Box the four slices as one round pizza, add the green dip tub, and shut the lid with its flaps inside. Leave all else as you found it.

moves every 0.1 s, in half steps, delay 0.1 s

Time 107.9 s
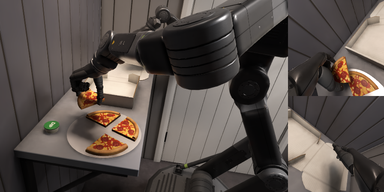C528 R502580517500600500400500509000t565596580i523580605m505584611r487578606l468569591e595566525 L467587410499600501587501451049t515498624i515413625m506456568r490459561l479459555e523520332

L512496631501526502500t500494500i501506500r500500499e451524591
L512496633500526500500e454518599
L512496633500526500500e458514604
L512498631500524500500e465514607
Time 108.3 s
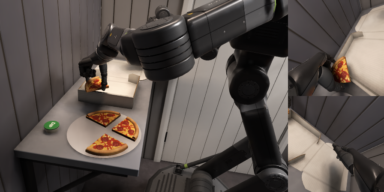C528 R502579517500600500400500509000t565596580i523580605m505584611r487578606l468569591e595566525 L467587437499600501577501436048t515498624i516413625m506456568r490459561l479460555e512525351

L509502624501522502500e475512604
L511512604501514502500e485514592
L508520578
L505518539502502499500
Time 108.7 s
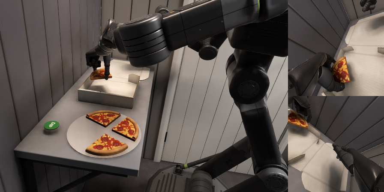C528 R502580518500600500400500508000t565596580i523580605m505584611r487578606l468569591e595566525 L467589461499600500568501427047t515497624i516414625m506456568r490459561l479460555e507527369

L502506512
hold
hold
hold
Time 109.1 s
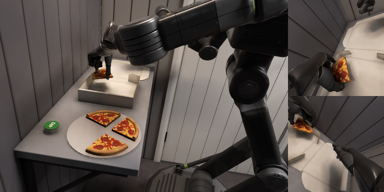C528 R502580518500600500400500508000t565596580i523580605m505584611r487578606l468569591e595566525 L467591464499600501568502426047t515497624i516414625m506456568r490459561l479460555e507528371

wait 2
L501498497
hold
L503498497
hold
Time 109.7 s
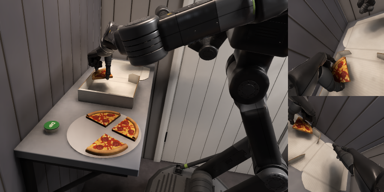C528 R502580518500600500400500509000t565596580i523580605m505584611r487578606l468569591e595566525 L468591464499600501568502426046t515497624i516414625m506456568r490459561l479460555e507528371

L501498497
hold
L501514497
L502540499
L502560499
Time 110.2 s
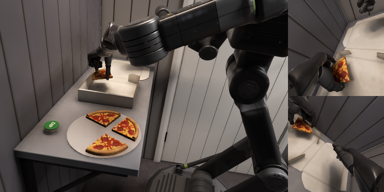C528 R502580518500600500400500508000t565596580i523580605m505584611r487578606l468569591e595566525 L467593464499600501568502426046t515497624i516415625m506456568r490459561l479460555e508530371

L503560501
L502548499
L502532499
L502516499t501498500i500502500
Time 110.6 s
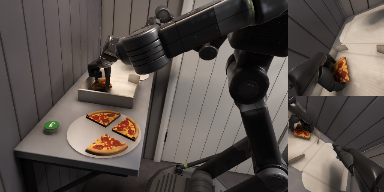C528 R502580518500600500400500508000t565596580i523580605m505584611r487578606l468569591e595566525 L467604464499600501568501426046t515496624i516415625m506456568r490459561l479460555e511535374

Lt500501500i500499500
hold
L501500497t500502500i500498500
Lt500503500i500498500
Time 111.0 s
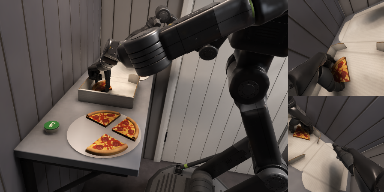C528 R502580518500600500400500509000t565596580i523580605m505584611r487578606l468569591e595566525 L467605464499600501568502426047t515497624i516414625m506456568r490459561l479460555e511535374

Lt500504500i500497500
Lt500509500i500490500m500500502r500500502l500500502
Lt500509500i500489500m500500504
L501500497i500491499m500500505
Li500498500r500500502l500500502
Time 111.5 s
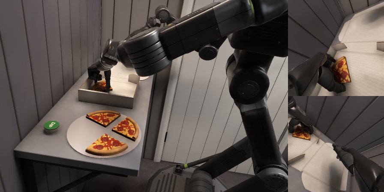C528 R502580518500600500400500508000t565596580i523580605m505584611r487578606l468569591e595566525 L467606464499600501568501426062t515506624i516402625m506457571r490459562l478460557e511535374

L502490499t500498500i500502500m500500502r500501504l501501503
L502476499t500494501i500506501m499500500r500500502l501501502
L501452497501504502500t500493501m500500498r500500499l501501499
L500428494500512500500t500498500i499500500m500500501r500500501l500501501e478456480
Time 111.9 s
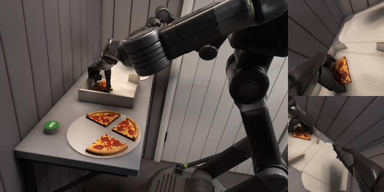C528 R502580518500600500400500508000t565596580i523580605m505584611r487578606l468569591e595566525 L467603464499600501568502426058t515503624i516405626m506456574r490460565l479460559e510534373

L505424471500524500500t500502500i500496500e479446457
L512444432500530500500i500496500l500500501e488448424
L520472392500534500500i500498500
L524488367500538500500
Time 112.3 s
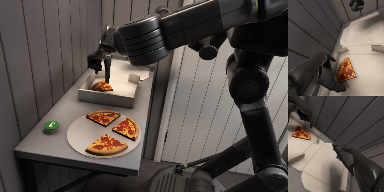C528 R502580518500600500400500508000t565596580i523580605m505584611r487578606l468569591e596566525 L469591455498600501554502416060t515504625i515402626m506457575r490460566l479461560e509524358

L523494354500540500500
L525496354499540498500
L525496354499540498500
L526498355499540498500
